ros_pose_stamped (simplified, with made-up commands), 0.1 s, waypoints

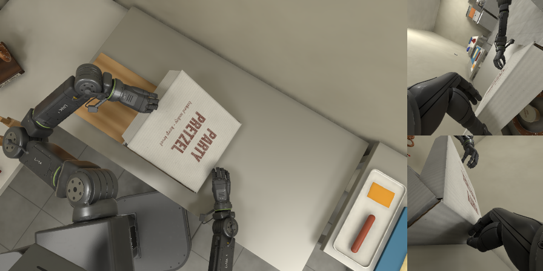R 396 226 39, 5 73 -68, 5 68 73, 3, tips 13 31 105, 18 47 106, 3 47 105, -11 48 103, -23 49 92. L 221 446 268, 40 15 -91, -72 66 -21, 48, tips 8 15 101, 18 -45 105, 4 -46 105, -11 -46 102, -23 -48 92. Base. Camera 335 149 1153, 4 20 -98, 99 -17 0
right_pose: {position: {x: 0.3960, y: 0.2256, z: 0.0392}, orientation: {x: 0.034, y: 0.916, z: 0.399, w: 0.015}}
right_gripper: {position: 0.0035}
right_thumb: {thumb_x: 0.0128, thumb_y: 0.0311, thumb_z: 0.1047}
right_index: {index_x: 0.0177, index_y: 0.0472, index_z: 0.1059}
right_middle: {middle_x: 0.0032, middle_y: 0.0472, middle_z: 0.1052}
right_ring: {ring_x: -0.0107, ring_y: 0.0476, ring_z: 0.1025}
right_little: {little_x: -0.0229, little_y: 0.0490, little_z: 0.0917}
left_pose: {position: {x: 0.2214, y: 0.4456, z: 0.2679}, orientation: {x: -0.413, y: 0.885, z: -0.018, w: 0.216}}
left_gripper: {position: 0.0484}
left_thumb: {thumb_x: 0.0078, thumb_y: 0.0153, thumb_z: 0.1009}
left_index: {index_x: 0.0176, index_y: -0.0455, index_z: 0.1054}
left_middle: {middle_x: 0.0036, middle_y: -0.0460, middle_z: 0.1055}
left_ring: {ring_x: -0.0107, ring_y: -0.0459, ring_z: 0.1018}
left_little: {little_x: -0.0226, little_y: -0.0479, little_z: 0.0917}
base: {forward: 0.0000, left: 0.0000, turn_left: 0.000}

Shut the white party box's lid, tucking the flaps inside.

right_pose: {position: {x: 0.3962, y: 0.2252, z: 0.0392}, orientation: {x: 0.037, y: 0.917, z: 0.397, w: 0.017}}
right_gripper: {position: 0.0040}
right_thumb: {thumb_x: 0.0129, thumb_y: 0.0312, thumb_z: 0.1047}
right_middle: {middle_x: 0.0033, middle_y: 0.0468, middle_z: 0.1052}
right_ring: {ring_x: -0.0106, ring_y: 0.0483, ring_z: 0.1024}
right_little: {little_x: -0.0230, little_y: 0.0498, little_z: 0.0917}
left_pose: {position: {x: 0.2517, y: 0.4447, z: 0.2662}, orientation: {x: -0.388, y: 0.900, z: 0.118, w: 0.159}}
left_gripper: {position: 0.0474}
left_thumb: {thumb_x: 0.0079, thumb_y: 0.0137, thumb_z: 0.1015}
left_index: {index_x: 0.0175, index_y: -0.0464, index_z: 0.1051}
left_middle: {middle_x: 0.0034, middle_y: -0.0457, middle_z: 0.1058}
left_ring: {ring_x: -0.0108, ring_y: -0.0460, ring_z: 0.1019}
left_little: {little_x: -0.0227, little_y: -0.0480, little_z: 0.0917}
base: {forward: -0.0004, left: 0.0001, turn_left: 0.000}
